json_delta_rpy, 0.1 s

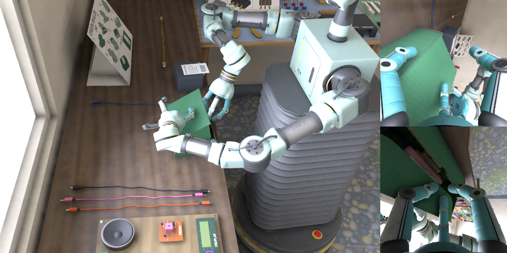R 450 20 909, 40 29 -87, -53 85 3, 22, tips 0 -21 147, 16 9 146, -15 9 147. L 580 -9 917, -21 -92 -33, 57 -39 72, 104, tips 0 60 147, 52 -31 146, -52 -28 147. Base. Camera 720 1084 1892, -13 -71 -69, -99 15 3

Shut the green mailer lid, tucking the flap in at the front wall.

{"right": {"position": {"x": -1.5, "y": 0.1, "z": -4.6}, "grip": 0.17, "thumb": {"thumb_x": 0.0, "thumb_y": 1.2, "thumb_z": -0.7}}, "left": {"position": {"x": -2.5, "y": 0.4, "z": -1.5}, "rotation": {"roll": 0.2, "pitch": -1.8, "yaw": 0.0}, "grip": 0.72}}
